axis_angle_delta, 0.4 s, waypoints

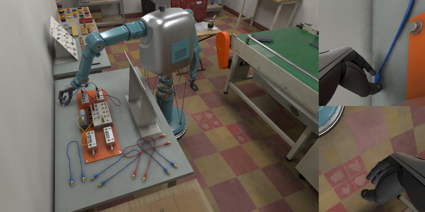R -21 -415 443, -68 -22 -70, 73 -11 -67, 25, tips 15 27 124, 21 67 125, 4 67 126. L 132 815 815, -38 52 -76, -75 -66 -8, 11, tips 15 -29 124, 16 -66 125, 6 -43 74. Base. Camera -1139 1018 1795, 57 -48 -67, -63 -78 2

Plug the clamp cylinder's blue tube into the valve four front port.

right position: 0.0 0.0 0.0; gripper: 2.5; thumb: 0.0 0.0 0.0; index: 0.0 0.0 0.0; middle: 0.0 0.0 -0.1
left position: 0.0 0.0 -0.4; gripper: 0.0; thumb: 0.0 -0.6 0.0; index: 0.0 0.7 0.0; middle: 0.0 0.0 -0.1
